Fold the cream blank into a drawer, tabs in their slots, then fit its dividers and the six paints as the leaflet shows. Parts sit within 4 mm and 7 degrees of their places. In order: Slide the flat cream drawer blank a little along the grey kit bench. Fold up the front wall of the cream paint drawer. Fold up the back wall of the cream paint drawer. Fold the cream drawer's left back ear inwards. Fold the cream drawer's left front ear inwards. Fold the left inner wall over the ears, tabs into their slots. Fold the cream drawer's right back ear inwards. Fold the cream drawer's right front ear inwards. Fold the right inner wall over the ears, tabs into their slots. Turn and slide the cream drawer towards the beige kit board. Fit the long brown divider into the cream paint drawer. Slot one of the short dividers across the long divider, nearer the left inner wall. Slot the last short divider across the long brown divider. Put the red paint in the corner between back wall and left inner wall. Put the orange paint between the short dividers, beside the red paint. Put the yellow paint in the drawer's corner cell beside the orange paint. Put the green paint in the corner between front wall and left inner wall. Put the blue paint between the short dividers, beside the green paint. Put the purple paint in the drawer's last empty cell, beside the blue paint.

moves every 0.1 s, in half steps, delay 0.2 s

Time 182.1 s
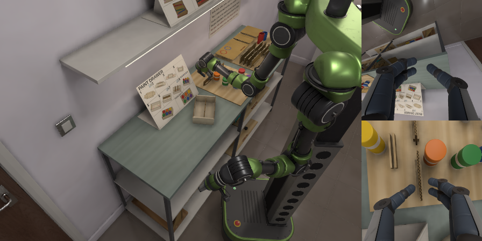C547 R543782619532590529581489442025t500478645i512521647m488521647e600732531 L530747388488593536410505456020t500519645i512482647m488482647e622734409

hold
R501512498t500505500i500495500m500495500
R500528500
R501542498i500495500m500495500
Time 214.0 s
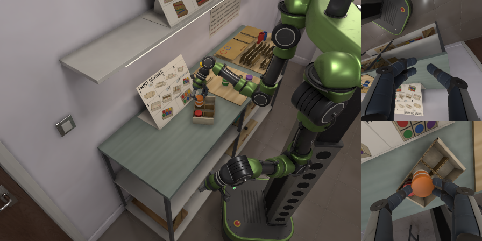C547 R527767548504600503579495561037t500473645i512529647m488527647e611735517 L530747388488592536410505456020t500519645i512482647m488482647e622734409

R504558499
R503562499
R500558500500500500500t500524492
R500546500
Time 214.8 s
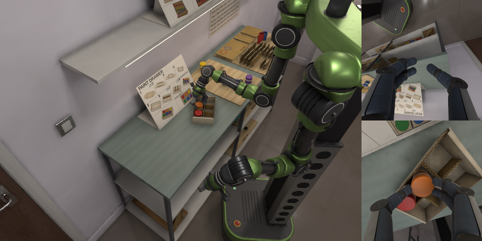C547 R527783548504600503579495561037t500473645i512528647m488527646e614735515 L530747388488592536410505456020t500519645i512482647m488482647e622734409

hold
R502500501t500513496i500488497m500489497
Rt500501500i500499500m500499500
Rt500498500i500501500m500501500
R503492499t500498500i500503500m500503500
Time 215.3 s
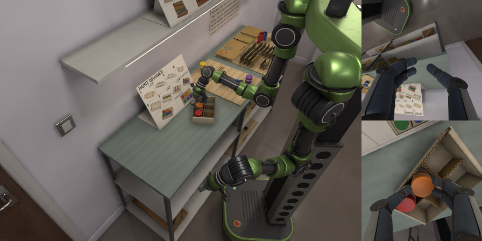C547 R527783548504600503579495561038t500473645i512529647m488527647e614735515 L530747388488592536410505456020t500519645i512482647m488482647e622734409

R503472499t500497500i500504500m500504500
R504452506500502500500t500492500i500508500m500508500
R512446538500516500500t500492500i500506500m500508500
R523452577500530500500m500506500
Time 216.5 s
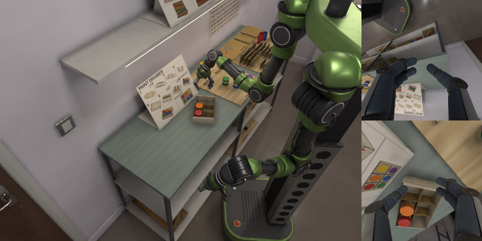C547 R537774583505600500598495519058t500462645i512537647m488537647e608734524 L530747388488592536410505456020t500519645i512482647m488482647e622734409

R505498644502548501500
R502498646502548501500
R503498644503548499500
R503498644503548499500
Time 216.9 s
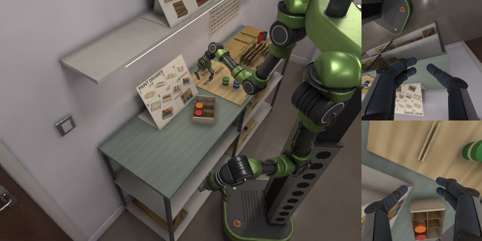C547 R538774608505600498599495488058t500462645i512537647m488537647e602731536 L530747388488592536410505456020t500519645i512482647m488482647e622734409

R503496644502548501500
R503496644502548501500
R501498643502548501500
R501502637503548499500
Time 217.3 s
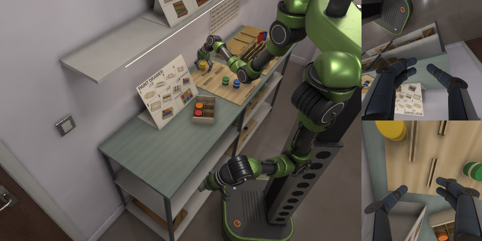C547 R539774636505600497590494457058t500462645i512537647m488537647e593720557 L530747388488592536410505456020t500519645i512482647m488482647e622734409

R499514606503536499500
R500526570502524501500
R499524532502512501500
hold
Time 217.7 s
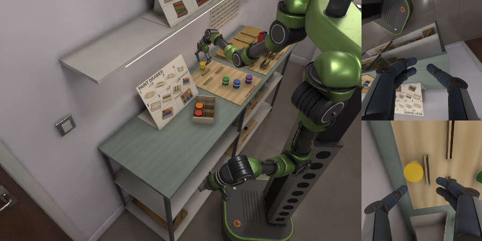C547 R539775657504600495577494437058t500462645i512537647m488537647e589709571 L530747389488592536410505456020t500519645i512482647m488482647e622734409

R501502498
hold
hold
hold
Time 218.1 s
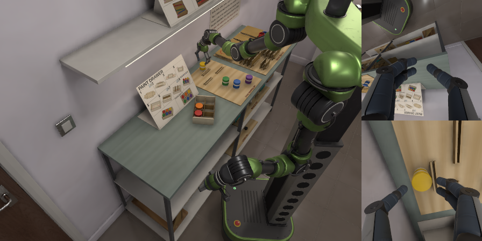C547 R538778661504600496574494433058t500462645i512537647m488537647e587705575 L530747388488592536410505456020t500519645i512482647m488482647e622734409

hold
R503516499t500505500i500495500m500495500
R504530499
R504530499i500495500m500495500
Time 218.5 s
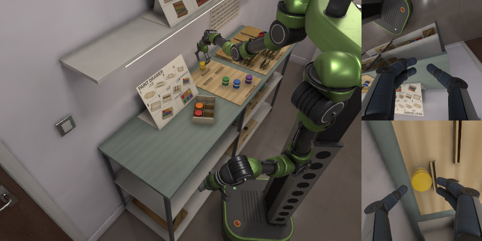C547 R538779661504600496574494433058t500462645i512537647m488537647e587705575 L530747388488593536410505456020t500519645i512482647m488482647e622734409

Rt500505500i500495500m500495500
Rt500505500i500495500m500495500
Rt500505500i500495500m500495500
Rt500505500i500495500m500495500
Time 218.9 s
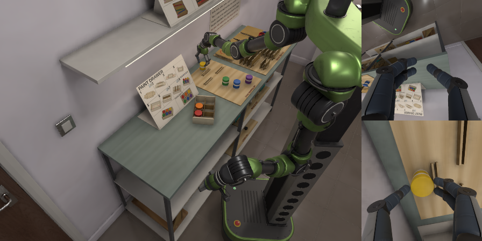C547 R539783661504600496574494433046t500468645i512531647m488532647e586703577 L530747388488593536410505456020t500519645i512482647m488482647e622734409

Rt500499500i500499500m500495500
Rt500504499i500496499m500497499
Rt500514496i500489497m500490497
Rt500525492i500482495m500483495
Rt500526490i500480494m500481494
R501488498t500526491i500479494m500480494
R501472496t500525491
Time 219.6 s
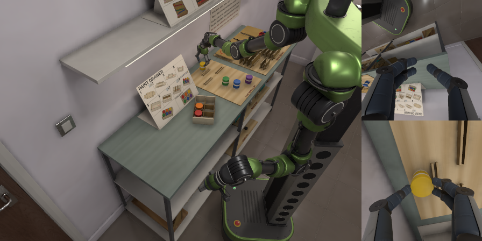C547 R539783661504600496574494433038t500472645i512528647m488527646e586703577 L530747388488593536410505456020t500519645i512482647m488482647e622734409

R502430494t500524491i500478493
R501394485500496500500
R500392447502482501500
R500420402500466500500
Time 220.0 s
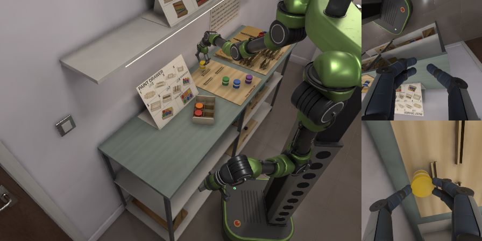C547 R538780661504600496574494433037t500473644i512528647m488527646e587705575 L530747388488593536410505456020t500519645i512482647m488482647e622734409

R499458363500454500500
R498480348498448499500
R496494341498446499500
R496500341498446499500
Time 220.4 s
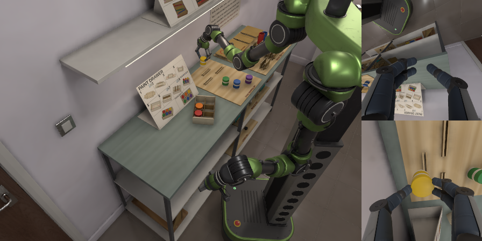C547 R538765648504600498583495445037t500473644i512528646m488527646e591716564 L530747388488593536410505456020t500519645i512482647m488482647e622734409

R496500341498446499500
R496500341498446499500
R492500342498444499500
R488500342498444499500
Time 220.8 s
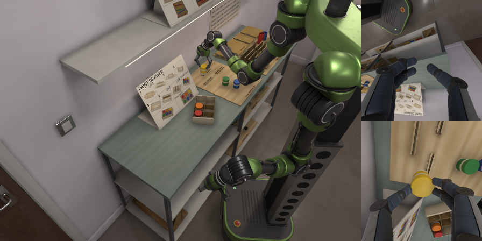C547 R538764622505600499596495474037t500473644i512528646m488527646e597727546 L530747388488593536410505456020t500519645i512482647m488482647e622734409

R481500344497442501500
R474500344497440501500
R469500346497440501500
R470502350498442499500
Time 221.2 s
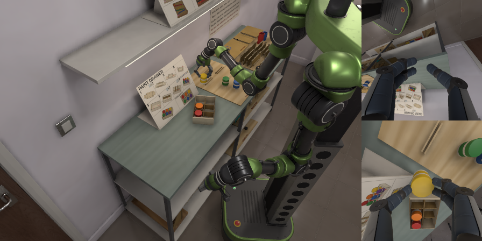C547 R536764595506600501600494506037t500473644i512528646m488527646e603732532 L530747388488593536410505456020t500519645i512482647m488482647e622734409

R474510378498452499500
R483518413498464499500
R492518452
R497510480
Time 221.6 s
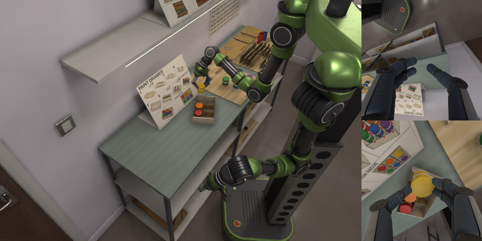C547 R531764570505600503592494539037t500473644i512528646m488527646e607734522 L530747388488593536410505456020t500519645i512482647m488482647e622734409

R500504494499498502500
hold
hold
R502504501
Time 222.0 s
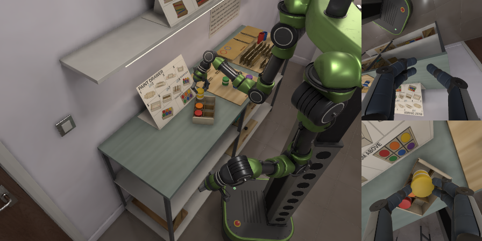C547 R529767564505600502588494546037t500473644i512528646m488527646e608734521 L530747388488592536410505456020t500519645i512482647m488482647e622734409

R504512501
R504530501
R503546499
R503558499
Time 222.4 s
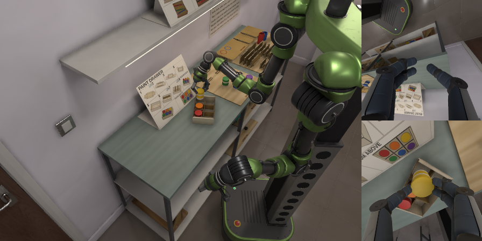C547 R529768564504600503588495547037t500473644i512528646m488527646e608734520 L530747388488592536410505456020t500519645i512482647m488482647e622734409

R501562498
R503556499
R503544499
R503528499
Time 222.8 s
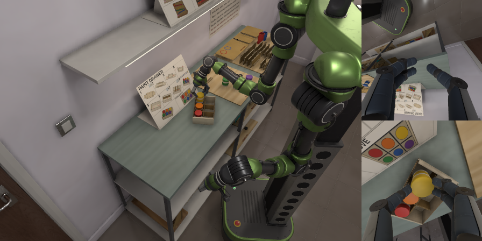C547 R529777564505600502588495546037t500473644i512528646m488527646e610735519 L530747388488592536410505456020t500519645i512482647m488482647e622734409

hold
hold
hold
hold
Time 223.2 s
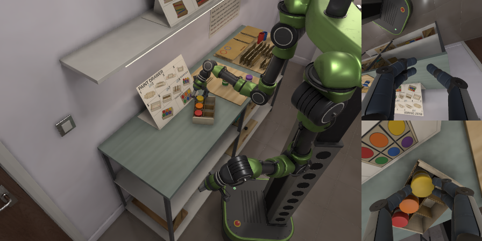C547 R529783564505600502588495547037t500473644i512528646m488527646e611735519 L530747388488592536410505456020t500519645i512482647m488482647e622734409

R502500501t500512496i500489497m500489497
Rt500500501i500499500m500499500
Rt500499500i500501500m500501500
R501492498t500498500i500503500m500503500
R501472498t500497500i500504500m500504500
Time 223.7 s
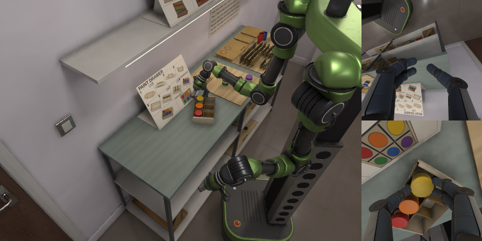C547 R529784565504600502588495547040t500471645i512529647m488528647e611735519 L530747388488592536410505456020t500519645i512482647m488482647e622734409

R507454505t500492500i500508500m500509500
R536456536500506500500t500492500m500508500
R571472573500514500500i500505500
R596486599500520500500m500502500
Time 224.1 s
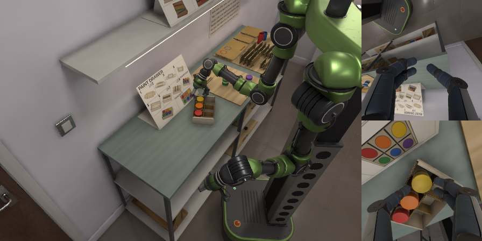C547 R530779565504600503588495546050t500466645i512534647m488534647e610735519 L530747388488592536410505456020t500519645i512482647m488482647e622734409

R605492609500522500500t500499501
R607492609501522498500
R606492611501522498500
R607492609501522498500
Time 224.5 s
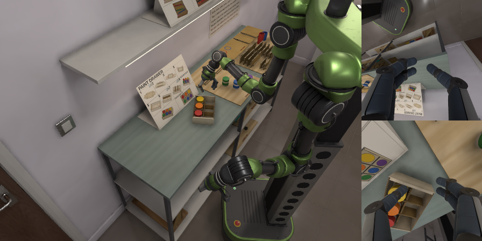C547 R545776581504600502593496536058t500462645i512537647m488537647e612735520 L530747388488592536410505456020t500519645i512482647m488482647e622734409

R604490611501522498500
R607492609501522498500
R602494605501520498500
R582512583500516500500
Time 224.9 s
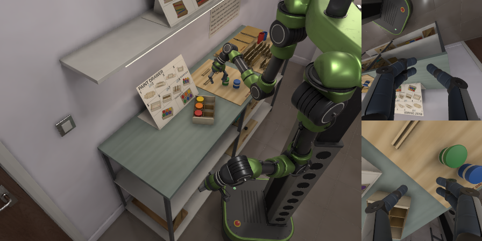C547 R563775600505600501597495524058t500462646i512537647m488537647e612734525 L530747388488592536410505456020t500519645i512482647m488482647e622734409

R555524554502510501500
R527524525503506499500
R512514509
hold
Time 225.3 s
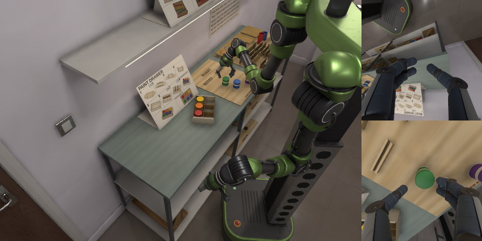C547 R576777614504600500599496515058t500462646i512537647m488537647e612733534 L530747388488593536410505456020t500519645i512482647m488482647e622734409

R501498498500500500500
hold
R501498498
R503502499t500504500i500496500m500496500
R503518497t500505500i500495500m500495500
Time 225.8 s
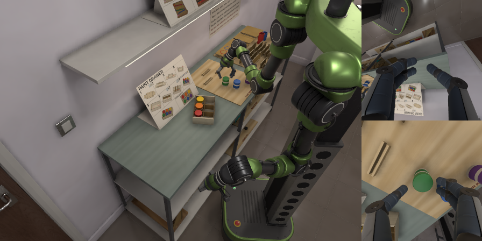C547 R576778615505600500599495514058t500462646i512537647m488537647e612732534 L530747388488593536410505456020t500519645i512482647m488482647e622734409

R504532495t500505500i500495500m500495500
R502530494t500505500i500495500m500495500
Rt500506500i500495500m500495500
Rt500506500i500495500m500495500
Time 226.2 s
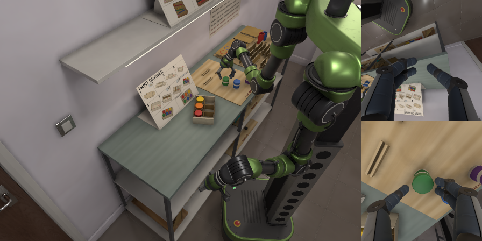C547 R576781615505600500599495514050t500466646i512533647m488533647e612733534 L530747388488593536410505456020t500519645i512482647m488482647e622734409

Rt500506500i500495500m500495500
Rt500501500i500499500m500495500
Rt500506498i500496499m500496499
Rt500516495i500488497m500489497
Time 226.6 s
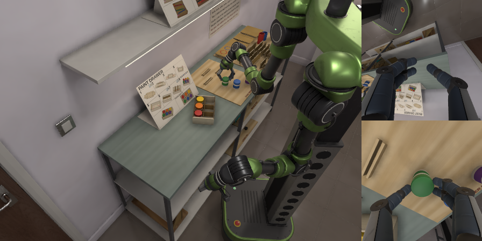C547 R576783614505600500599495514041t500471646i512530647m488528647e612733533 L530747388488593536410505456020t500519645i512482647m488482647e622734409

Rt500525490i500481494m500482494
R503498499t500527490i500479494m500480494
R503496499i500478494
R503488499t500525491m500479494
R503474499
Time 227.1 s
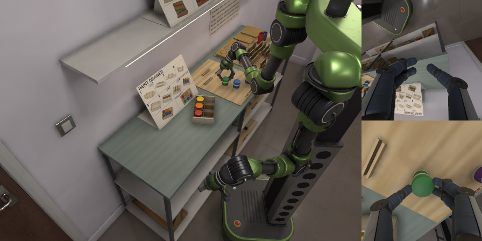C547 R576783614505600500599495514038t500473645i512529647m488528647e612733533 L530747388488593536410505456020t500519645i512482647m488482647e622734409

R501434498
R498398489500498500500
R484396456500492500500
R468420418500486500500
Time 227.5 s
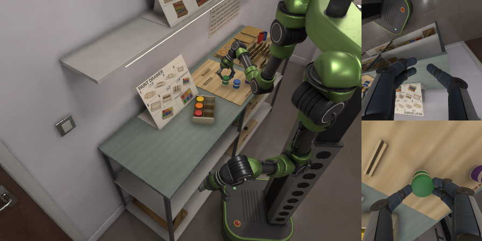C547 R577779614505600500599495514038t500473645i512529647m488528647e612733534 L530747388488593536410505456020t500519645i512482647m488482647e622734409

R455456385500480500500
R448478370500478500500
R445492365500476500500
R446498363498476499500
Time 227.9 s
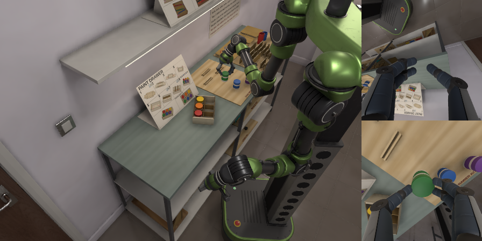C547 R572765604505600501598495521038t500473645i512529647m488528647e613734528 L530747388488593536410505456020t500519645i512482647m488482647e622734409

R446500363497476501500
R447500366497476501500
R447500366499476502500
R445498365499476502500
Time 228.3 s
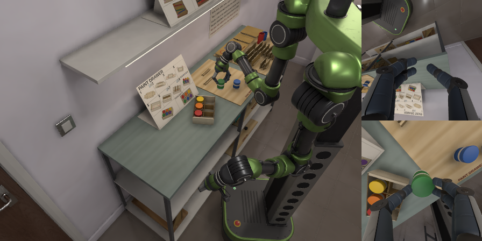C547 R562764580506600502594494535038t500473645i512529647m488528647e617735515 L530747388488593536410505456020t500519645i512482647m488482647e622734409

R446498363499476502500
R446498363497476501500
R445500365497476501500
R448502370497478501500
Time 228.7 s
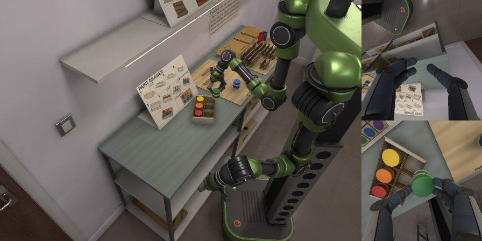C547 R553764557505600503588494548038t500473645i512529647m488528647e624735507 L530747388488593536410505456020t500519645i512482647m488482647e622734409

R456512394499482502500
R470518425499486502500
R484518458
hold
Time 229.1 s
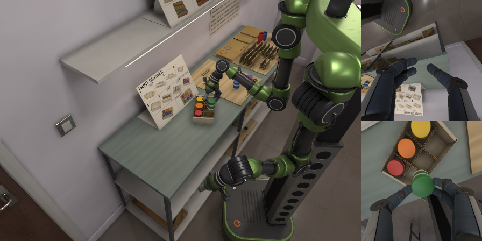C547 R544764535505600504581494559038t500473645i512529647m488528647e629734507 L530747388488593536410505456020t500519645i512482647m488482647e622734409

hold
hold
hold
hold
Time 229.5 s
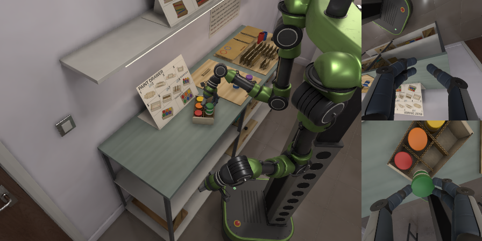C547 R542767530504600504579495562038t500473645i512529647m488528647e630734508 L530747388488592536410505456020t500519645i512482647m488482647e622734409

hold
R502500501
hold
hold
R502498501
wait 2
R501504503
R501512504
R501528504
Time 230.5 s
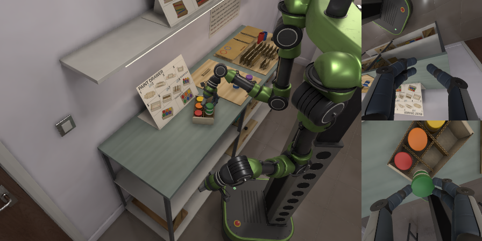C547 R542767530504600503579495562038t500473645i512529647m488528647e630734508 L530747388488592536410505456020t500519645i512482647m488482647e622734409

R502544501
R503558499
R503564499
R502558501
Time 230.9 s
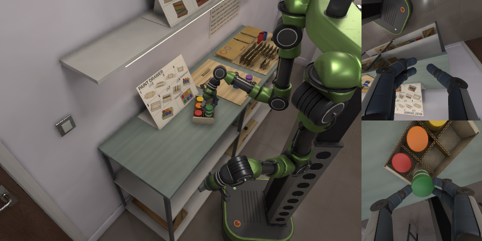C547 R541773530504600503579495562038t500473645i512529647m488528647e631734508 L530747388488592536410505456020t500519645i512482647m488482647e622734409

R502546501
R502528501
Rt500524492i500478493m500479493
hold
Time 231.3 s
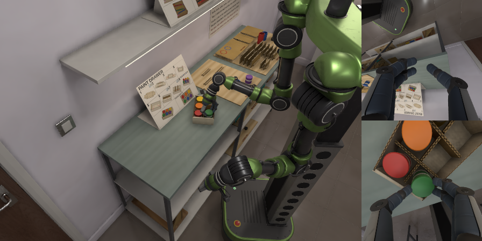C547 R541782531504600503579495562038t500473645i512529647m488528647e632734507 L530747388488592536410505456020t500519645i512482647m488482647e622734409

hold
R503500499t500518494i500483495m500484495
Rt500506499i500494499m500495499
Rt500499500i500501500m500501500
R502494501t500498500i500502500m500502500
R502474501t500498500i500504500m500504500
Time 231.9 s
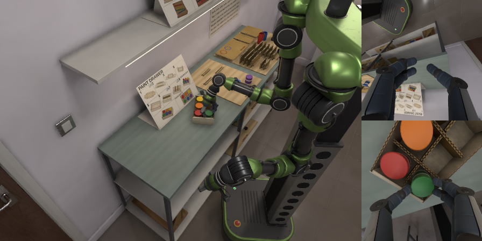C547 R541784530504600503579495562038t500473645i512529647m488528646e633734507 L530747388488592536410505456020t500519645i512482647m488482647e622734409

R506454507500502500500t500497500i500504500m500504500
R530456541500514500500t500492500i500507500m500508500
R558472581500526500500t500492500
R581488611500536500500i500504500
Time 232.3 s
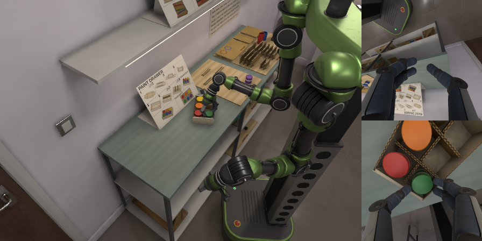C547 R542780531504600503579495561044t500470645i512532647m488531647e632734507 L530747388488592536410505456020t500519645i512482647m488482647e622734409

R588494620500538500500
R589496622501540498500
R589496624501540498500
R589494624501540498500
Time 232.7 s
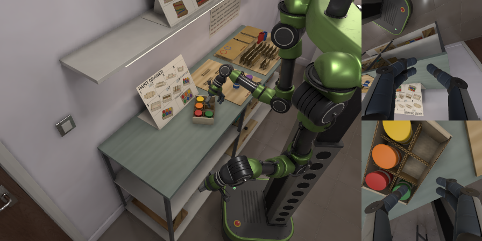C547 R552777546504600502588496547058t500462645i512537647m488537647e633733501 L530747388488592536410505456020t500519645i512482647m488482647e622734409

R589494624503540499500
R589494624503542499500
R589496624501540498500
R589494624501540498500
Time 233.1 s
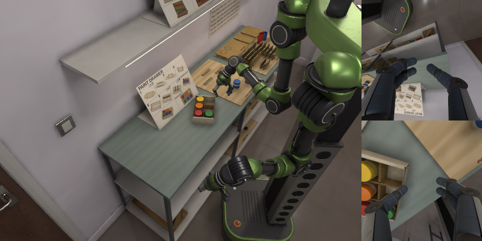C547 R567776568504600500597496525058t500462645i512537647m488537647e626734499 L530747388488592536410505456020t500519645i512482647m488482647e622734409

R591494625501540498500
R591494625501540498500
R586498619503540499500
R568514593503532499500
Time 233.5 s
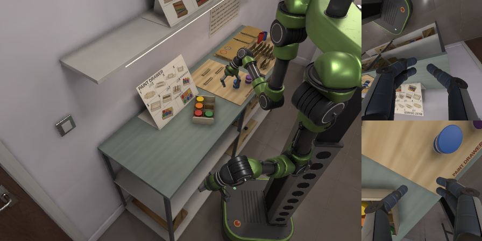C547 R582775589504600499600496501058t500462645i512537647m488537647e619735508 L530747388488592536410505456020t500519645i512482647m488482647e622734409

R546528561503522499500
R523526530501510498500
R510514512
hold
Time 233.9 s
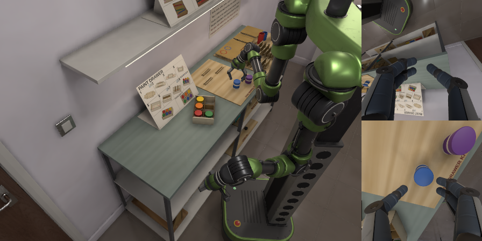C547 R595778607504600498598495480058t500462645i512537647m488537647e617735520 L530747388488592536410505456020t500519645i512482647m488482647e622734409

hold
hold
R501516496t500504500i500496500m500496500
R500532494t500505500i500495500m500495500
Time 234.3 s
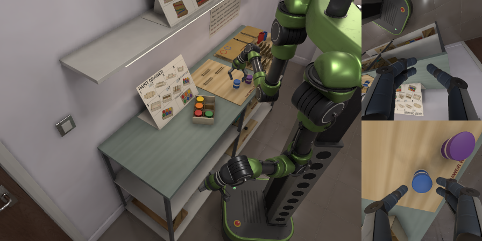C547 R595779608505600499598495479058t500462645i512537647m488537647e617735520 L530747388488592536410505456020t500519645i512482647m488482647e622734409

R500532494i500495500
Rt500505500i500495500m500495500
R501504498t500505500i500495500m500495500
Rt500505500i500495500m500495500
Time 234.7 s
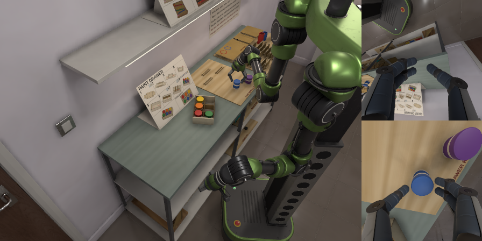C547 R595783607505600499598495480049t500466645i512533647m488533647e617735519 L530747388488593536410505456020t500519645i512482647m488482647e622734409

Rt500505500i500495500m500495500
Rt500499500i500499500m500495500
Rt500501500i500499500m500499500
Rt500510497i500492498m500493498
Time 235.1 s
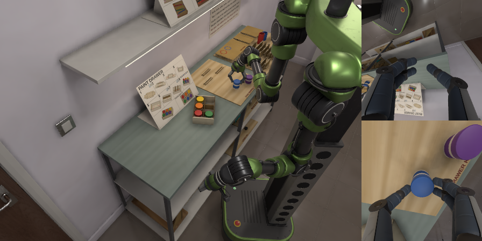C547 R595783607505600499598495479042t500470645i512530647m488529647e617735519 L530747388488592536410505456020t500519645i512482647m488482647e622734409

Rt500521493i500484496m500486496
Rt500527490i500479494m500481494
R503490499t500525491m500481494
R503474499i500479494m500480494
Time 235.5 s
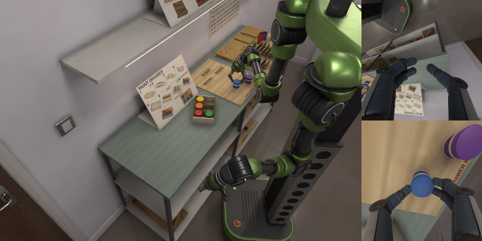C547 R595783607505600499598495479038t500472644i512529647m488527646e617735518 L530747388488593536410505456020t500519645i512482647m488482647e622734409

R501434498
R495398492500496500500
R471396464500486500500
R444420433500472500500
